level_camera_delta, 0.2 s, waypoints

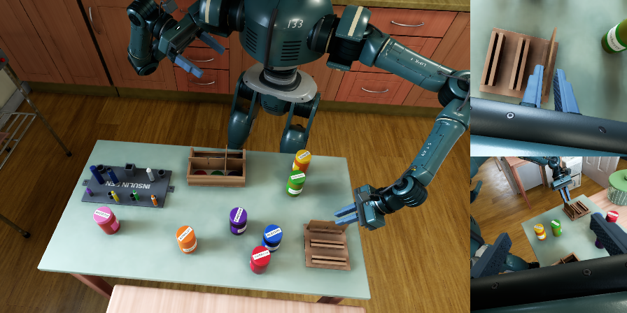R -61 476 674, 82 40 -41, -43 -4 -90, 110. L 317 808 385, -57 82 4, 9 1 100, 16. Base. Camera 909, 1 80 60, 100 -1 0

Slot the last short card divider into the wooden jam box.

R500500500 L500520500500500500500 B500500500
